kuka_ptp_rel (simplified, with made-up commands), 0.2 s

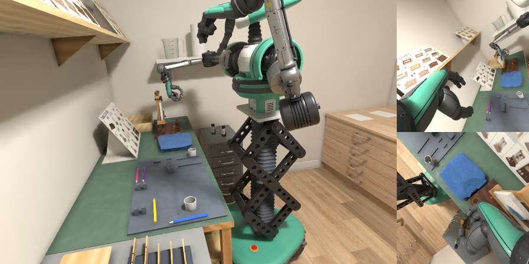R joints 103 78 -107 85 105 -105 -2, 326 -450 1027, -86 1 -51, 50 26 -83, 3, tips 17 34 106, 18 58 108, 7 45 63, -10 43 56, -22 42 51. L joints 30 59 41 120 117 -98 -7, 300 303 1326, 30 -40 -87, -51 70 -50, 57, tips 15 -11 124, 23 -83 126, 6 -82 126, -10 -40 66, -21 -39 59. Torso joints 317. Base. Camera 488 1039 1315, -16 -93 -34, -98 19 -8

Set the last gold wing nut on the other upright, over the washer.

R: PTP_REL {A1 0.96, A2 2.74, A3 1.17, A4 -0.36, A5 -5.21, A6 1.45, A7 10.38}
R: GRIP(0.0)
